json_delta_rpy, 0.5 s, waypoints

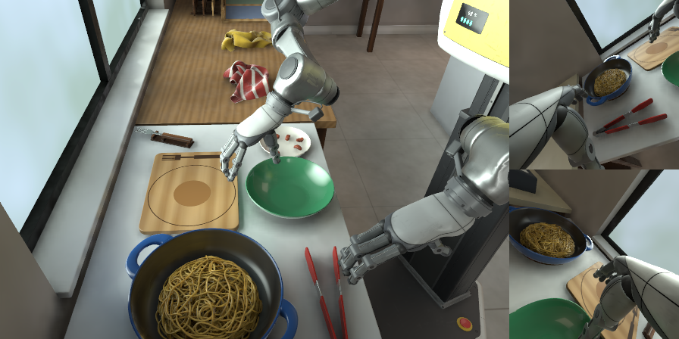R 544 -140 138, 0 0 -100, 100 0 0, 104, tips 9 -10 133, 25 112 135, 7 113 135, -11 113 131. L 452 222 193, -1 1 -100, -99 16 1, 104, tips 6 35 118, 25 -139 115, 7 -140 114, -11 -139 112. Base. Camera 816 467 705, -31 -69 -65, -92 40 2

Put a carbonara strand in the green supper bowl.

{"right": {"position": {"x": 0.3, "y": 0.3, "z": -0.2}}, "left": {"position": {"x": 98.4, "y": -66.8, "z": -27.6}, "rotation": {"roll": -0.3, "pitch": -0.4, "yaw": -31.3}, "thumb": {"thumb_x": -0.1, "thumb_y": 1.6, "thumb_z": -2.7}, "index": {"index_x": 0.0, "index_y": 0.4, "index_z": 1.8}, "middle": {"middle_x": 0.0, "middle_y": 1.6, "middle_z": 2.4}, "ring": {"ring_x": 0.0, "ring_y": 0.1, "ring_z": 0.1}}, "base": {"forward": 0.2, "left": 0.0, "turn_left": 0.1}}
